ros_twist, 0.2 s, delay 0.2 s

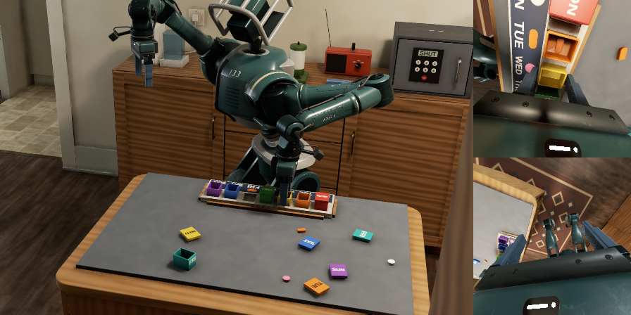R 415 31 296, 0 0 -100, 0 -100 0, 110. L 127 467 50, 1 0 -100, 57 82 0, 54. Base. Camera 874 1857 905, -36 -83 -43, -92 38 3

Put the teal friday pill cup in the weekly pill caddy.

right_twist: {linear: {x: 0.000, y: 0.000, z: 0.000}, angular: {x: 0.00, y: 0.00, z: 0.00}}
right_gripper: {position: 0.110}
left_twist: {linear: {x: 0.000, y: 0.000, z: 0.048}, angular: {x: 0.00, y: 0.00, z: 0.00}}
left_gripper: {position: 0.054}
cmd_vel: {linear: {x: 0.000, y: 0.000}, angular: {z: 0.00}}
